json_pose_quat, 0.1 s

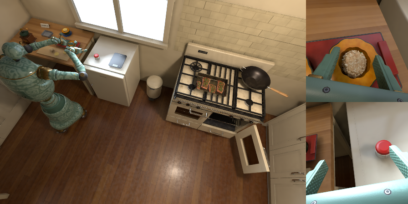R 527 -332 1076, 76 0 -65, 0 -100 1, 110. L 703 -46 933, 69 -31 -66, -41 -91 -1, 60. Base. Camera -561 -1398 2474, 44 8 -90, 26 -96 4
{"right": {"position": [0.527, -0.332, 1.076], "rotation": [0.002, 0.908, 0.002, 0.420], "gripper": 0.110}, "left": {"position": [0.703, -0.046, 0.933], "rotation": [0.084, 0.890, -0.195, 0.404], "gripper": 0.060}, "base": [0.000, 0.000, 0.000]}

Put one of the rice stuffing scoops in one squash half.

{"right": {"position": [0.527, -0.331, 1.076], "rotation": [0.002, 0.907, 0.002, 0.421]}, "left": {"position": [0.702, -0.046, 0.934], "rotation": [0.085, 0.890, -0.194, 0.404]}}
